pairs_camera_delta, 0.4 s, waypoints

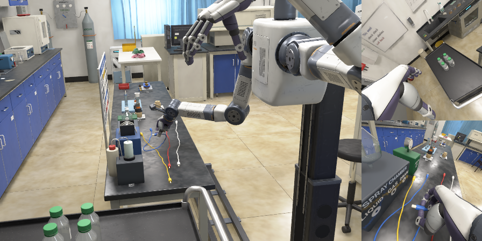R -124 83 1929, -31 92 25, -16 -31 94, 1, tips 17 34 107, 20 56 108, 7 45 63, -10 43 56, -22 41 51. L 75 -138 787, 4 95 32, 99 -7 11, 96, tips 15 12 123, 21 -106 124, 4 -106 125, -13 -107 122, -28 -104 102. Base. Camera 725, -3 -95 -32

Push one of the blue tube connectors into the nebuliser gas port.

R: position x=-7 y=-3 z=+7 rotation rx=+0.0 ry=+0.4 rz=+0.4 grip=-1 thumb thumb_x=+1 thumb_y=+7 thumb_z=-4 index index_x=+1 index_y=-8 index_z=-4 ring ring_x=+0 ring_y=+0 ring_z=+0 little little_x=+0 little_y=+0 little_z=+0 | L: position x=+1 y=+0 z=+0 | base forward=+0 left=+0 turn_left=+0.0
